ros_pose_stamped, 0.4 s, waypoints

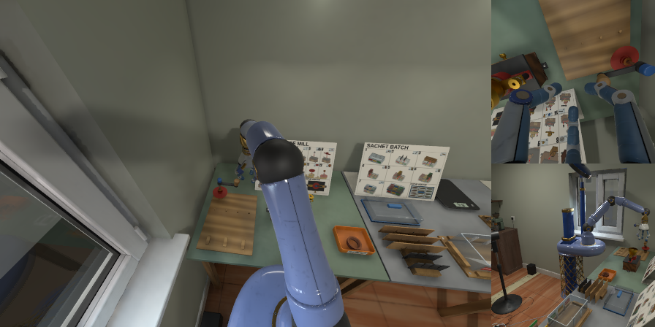R 567 135 212, -1 -1 -100, 80 60 -1, 42, tips 0 -29 147, 25 14 147, -25 15 147. Base. Head 0 42. Camera 24 151 784, 74 0 -67, 0 -100 0
pose: {position: {x: 0.5673, y: 0.1350, z: 0.2120}, orientation: {x: -0.446, y: -0.895, z: 0.005, w: 0.002}}
gripper: {position: 0.0419}
thumb: {thumb_x: 0.0000, thumb_y: -0.0286, thumb_z: 0.1469}
index: {index_x: 0.0249, index_y: 0.0144, index_z: 0.1467}
middle: {middle_x: -0.0253, middle_y: 0.0151, middle_z: 0.1467}
base: {forward: 0.0000, left: 0.0000, turn_left: 0.000}
head: {pan: 0.000, tilt: 0.731}

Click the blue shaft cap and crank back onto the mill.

pose: {position: {x: 0.6007, y: 0.2896, z: 0.2012}, orientation: {x: -0.543, y: -0.840, z: 0.002, w: 0.000}}
gripper: {position: 0.0424}
index: {index_x: 0.0254, index_y: 0.0141, index_z: 0.1471}
middle: {middle_x: -0.0252, middle_y: 0.0150, middle_z: 0.1468}
base: {forward: 0.0001, left: 0.0000, turn_left: 0.000}
head: {pan: -0.001, tilt: 0.730}
